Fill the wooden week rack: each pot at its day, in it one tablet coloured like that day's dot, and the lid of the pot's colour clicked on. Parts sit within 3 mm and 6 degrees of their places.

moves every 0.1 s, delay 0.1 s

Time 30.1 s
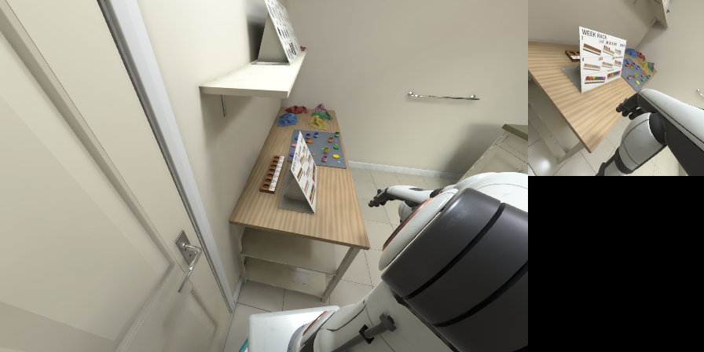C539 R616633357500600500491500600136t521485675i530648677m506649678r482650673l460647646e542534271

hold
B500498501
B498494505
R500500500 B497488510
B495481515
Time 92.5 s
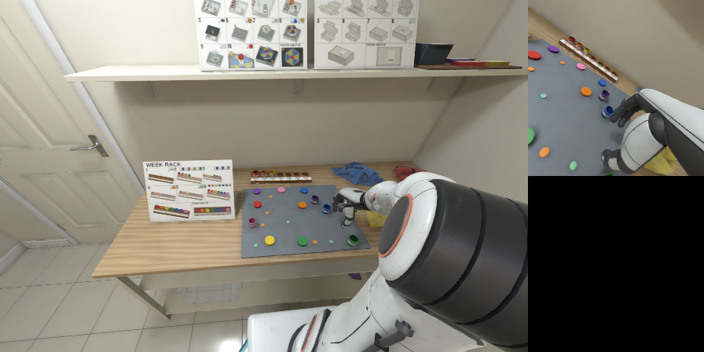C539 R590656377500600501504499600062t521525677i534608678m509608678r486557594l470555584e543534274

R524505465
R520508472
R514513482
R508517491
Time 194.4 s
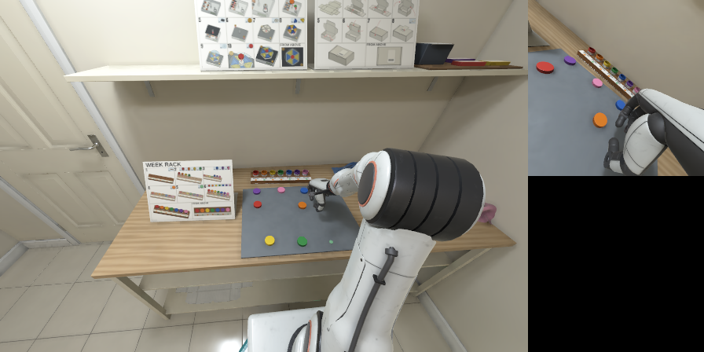C539 R567667405500600501484499599013t524542655i525591656m509561605r486557594l470556584e549539296

R515504450499493500500
R515505449499494500500
R515505450498494500500
R514506452498495500500
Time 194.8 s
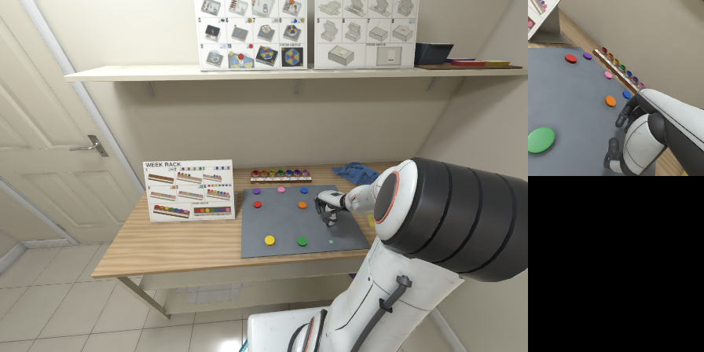C539 R573669385501600502474498597013t524542655i525591656m509561605r486557594l470556584e548536285

R512508459498496500500
R509511469
R506516480
R503519489
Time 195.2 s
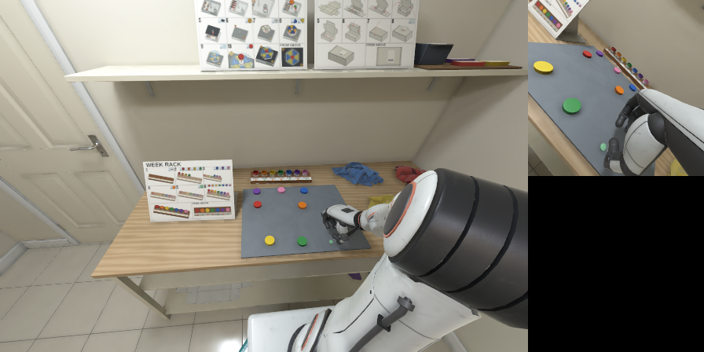C539 R578672367500600502469499595013t524542655i525591656m509561605r486557594l470556584e547535279

R501517495
R500511499
hold
R500500500500500500500
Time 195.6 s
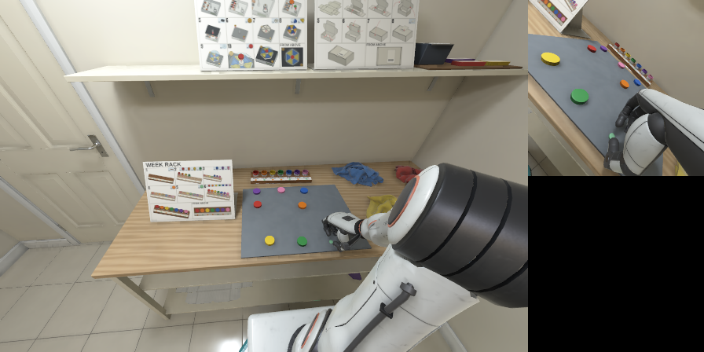C539 R579679364500600500469500595013t524542655i525591656m509561605r486557594l470556584e551536282

hold
hold
R500500500
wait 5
R500500500
hold
R499500500
hold
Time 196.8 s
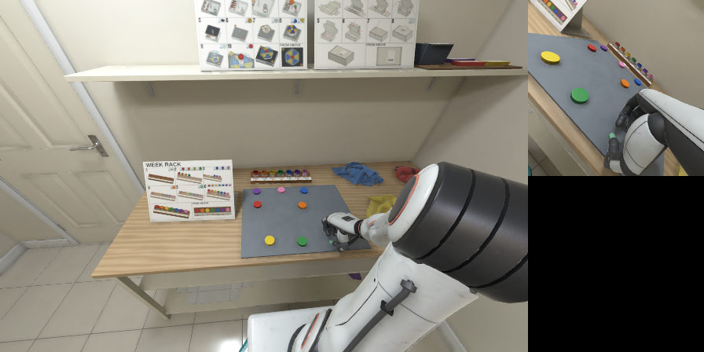C539 R579679364500600500469500595013t524542655i525591656m509561605r486557594l470556584e551536283

hold
R500503499t500503499i500497500
R500506499t500505499i500495500
R500508499
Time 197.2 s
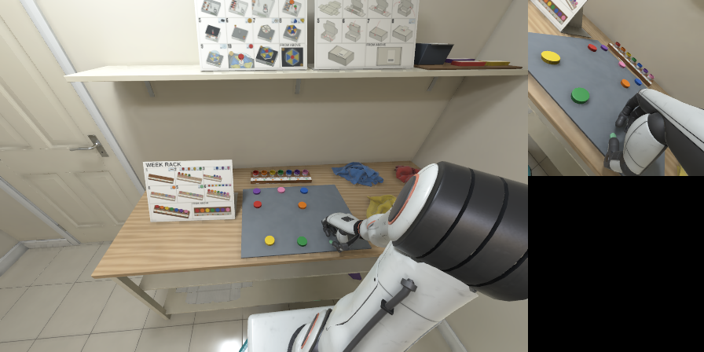C539 R578680364500600500469500595011t524543655i525590656m509561605r486557594l470556584e551536283

R500507500t500503500i500495500
R500504500i500495500
Rt500502500i500495500
Rt500503500i501495500
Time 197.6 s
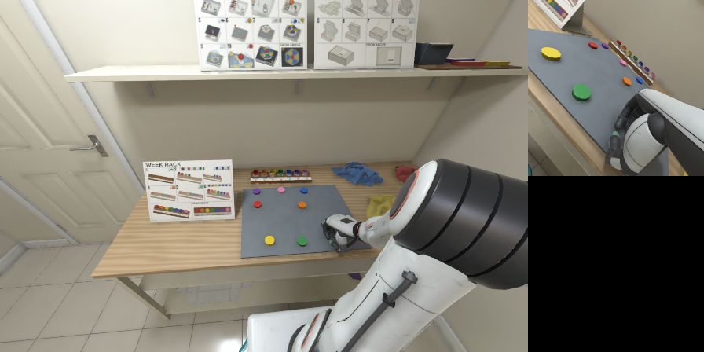C539 R579683364500600500469500595004t524547654i525584657m509561605r486557594l470556584e553536285

Rt500504500
Rt500504500
Rt500499500
R500499499t500501498i500497498m500500499r500500498l500500499
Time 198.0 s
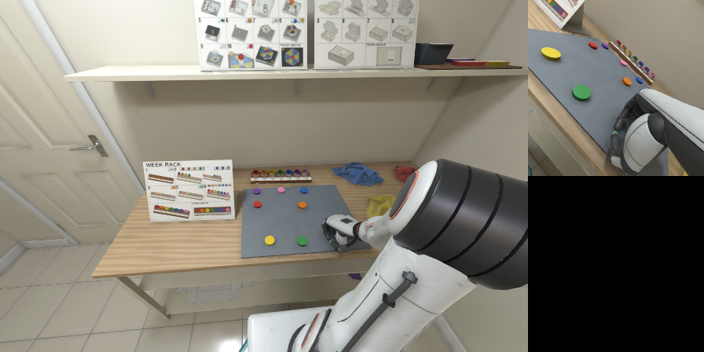C539 R579683364500600500469500595000t524550655i526581657m509561605r486557594l470556584e553536285

R500492500t501502498i501496498m500500495r500500496l501500496
R500485501r500500496
R499480508500501500500t501504499m500500495r500500496l501501496
R498481517500502500500i500496499m500500495r500500496l501501496
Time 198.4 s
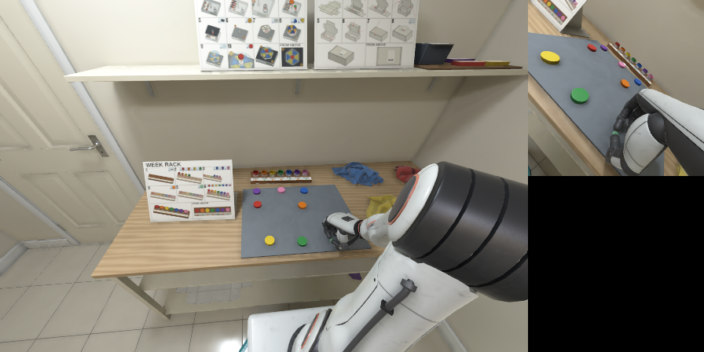C539 R579679365500600500469500595000t524549654i527580657m509561600r486557590l470556581e551536283

R497485532500503500500r500500496
R496490544500505500500i500496498m500500496r499501496l500501497
R496493553500507500500m500501496r499501496l500501497
R496493554501507500500
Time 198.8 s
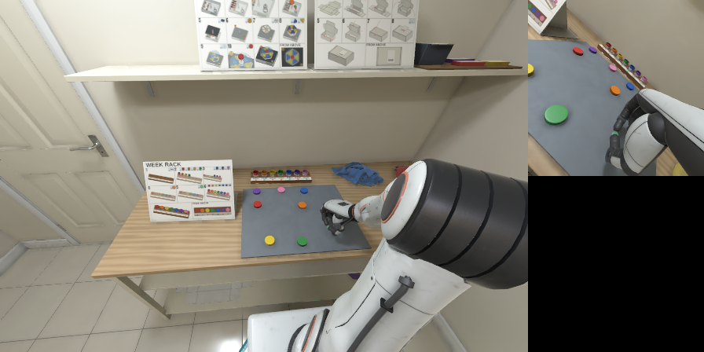C539 R577673380500600499475501597000t525549655i526580657m509562595r486557585l470557576e550536285

R496493554501508500500m500501498r500502498l500501498
R496493551501508500500
R496493548502508500500
R496493544502507500500t500505498r499501499
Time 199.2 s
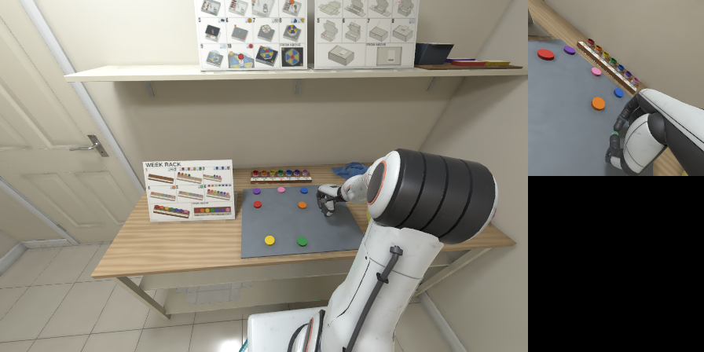C539 R576671403500600498486502599001t525549655i526579657m509563592r486559582l469559574e553539297

R496494539502506499500
R497495537502506499500
R498495535501506500500
R497495533501506500500
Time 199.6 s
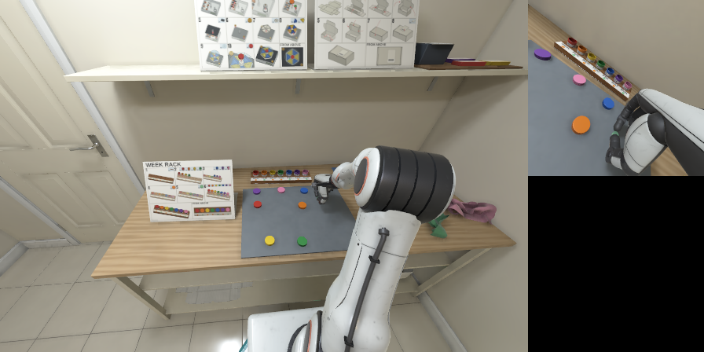C539 R574669420500600499496501600001t524549655i526580657m509563592r485560582l469559574e553543307

R497495532501506499500
R497495532501506499500
R498495534502506500500
R497495535502506500500
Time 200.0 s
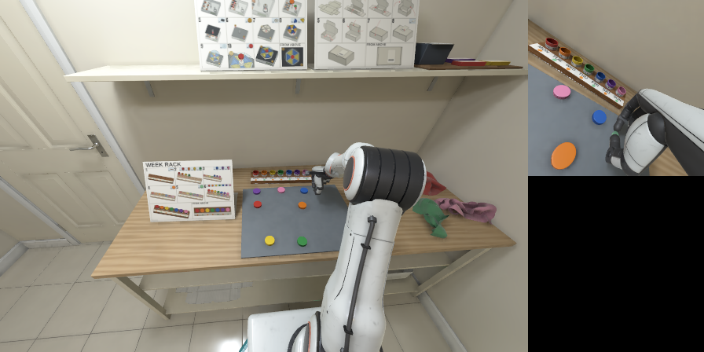C539 R573667435500600499505501600001t524549655i526580657m509563592r485560582l469559574e553548315

R497495538501506499500
R497494542501506499500
R497494548501507499500
R496494550501507500500
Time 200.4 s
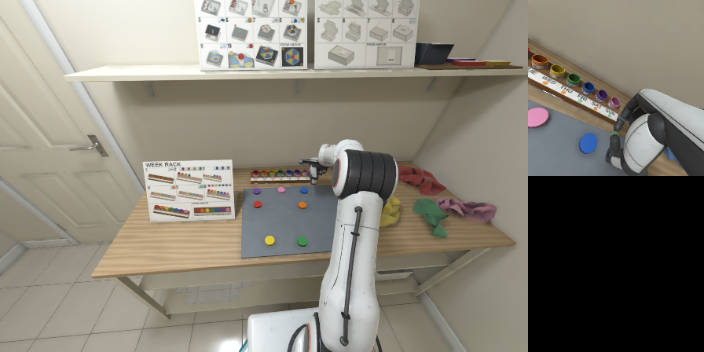C539 R572665453500600499514501599001t524549655i526580657m509563592r485560582l469559574e552556325

R496494549501506500500
R497495543502505499500
R497498538502504499500
R498504530
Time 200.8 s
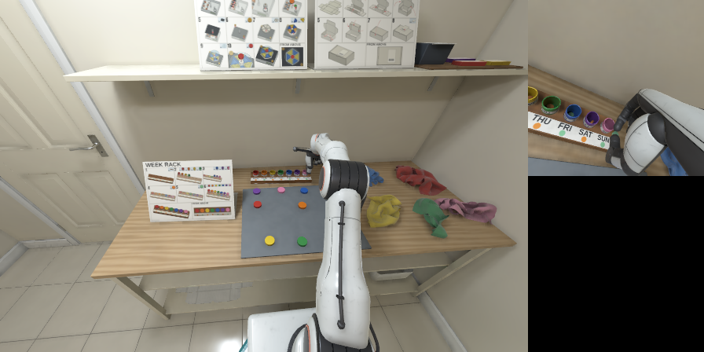C539 R570664473500600499522501597001t524549655i526580657m509563592r485560582l469559574e551570339

R499512519
R500517510
R500515503501501500500
R500510500
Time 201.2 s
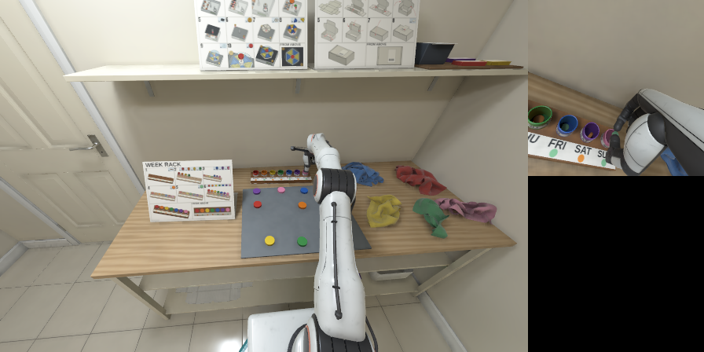C539 R570669481500600499523501597001t524549655i526580657m509563592r485560582l469559574e551583347

R500504499
hold
R500499499501500500500
R500499499
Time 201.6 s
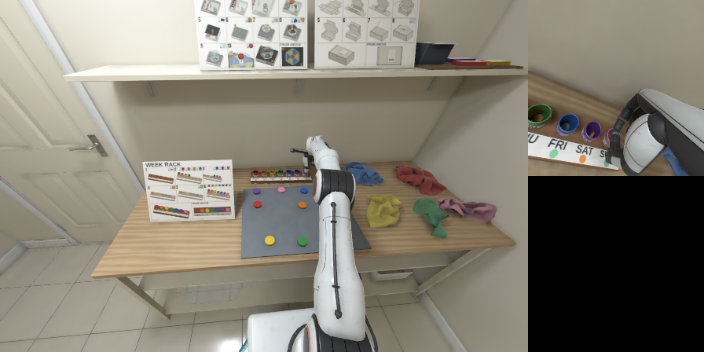C539 R570671481500600500524500597001t524549655i526580657m509563592r485560582l469559574e551584347

hold
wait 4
R500498498
hold
hold
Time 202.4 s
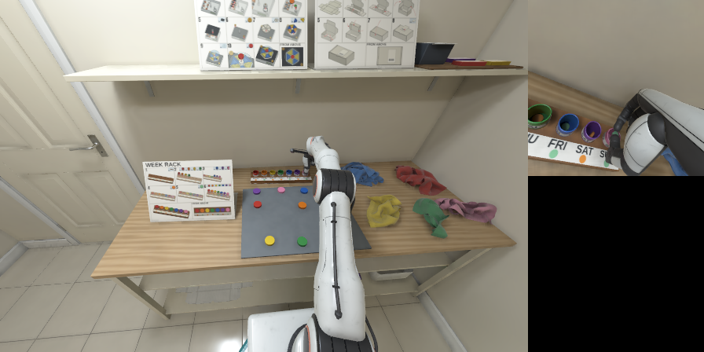C539 R570671481500600500524500597001t524549655i526580657m509563592r485560582l469559574e551583347

hold
Rt500503499i501497499
R500499499500501500500t500501500i500499500
Rt500499500i500501500
